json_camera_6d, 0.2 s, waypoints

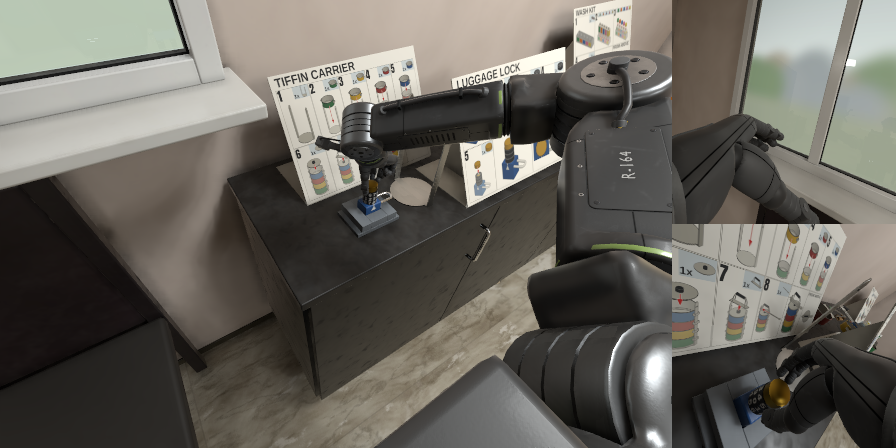R 76 -89 671, 0 69 72, 47 -64 61, 39, tips 13 14 105, 20 65 105, 5 64 105, -8 34 55, -19 34 49. L -456 17 -21, -9 -32 94, 94 30 19, 81, tips 13 10 103, 18 -89 104, 3 -89 105, -11 -90 102, -24 -88 86. Base. Head -32 46. Camera 525, 0 -69 -72
{"right": {"position": [0.076, -0.089, 0.671], "rotation": [-0.882, -0.340, 0.327, 0.472, -0.636, 0.610], "gripper": 0.039, "thumb": [0.013, 0.014, 0.105], "index": [0.020, 0.065, 0.105], "middle": [0.005, 0.064, 0.105], "ring": [-0.008, 0.034, 0.055], "little": [-0.019, 0.034, 0.049]}, "left": {"position": [-0.456, 0.017, -0.021], "rotation": [0.339, -0.900, -0.273, 0.937, 0.296, 0.186], "gripper": 0.081, "thumb": [0.013, 0.010, 0.103], "index": [0.018, -0.089, 0.104], "middle": [0.003, -0.089, 0.105], "ring": [-0.011, -0.090, 0.102], "little": [-0.024, -0.088, 0.086]}, "base": [0.000, 0.000, 0.000], "head": [-0.558, 0.804]}

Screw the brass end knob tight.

{"right": {"position": [0.076, -0.095, 0.664], "rotation": [-0.905, -0.307, 0.294, 0.425, -0.655, 0.624], "gripper": 0.045, "thumb": [0.013, 0.011, 0.105], "index": [0.020, 0.068, 0.105], "middle": [0.005, 0.068, 0.105], "ring": [-0.008, 0.034, 0.056], "little": [-0.018, 0.034, 0.048]}, "left": {"position": [-0.456, 0.017, -0.020], "rotation": [0.340, -0.900, -0.274, 0.937, 0.297, 0.187], "gripper": 0.081, "thumb": [0.013, 0.010, 0.103], "index": [0.018, -0.089, 0.104], "middle": [0.003, -0.089, 0.105], "ring": [-0.011, -0.090, 0.102], "little": [-0.024, -0.088, 0.086]}, "base": [0.000, 0.000, 0.000], "head": [-0.542, 0.799]}
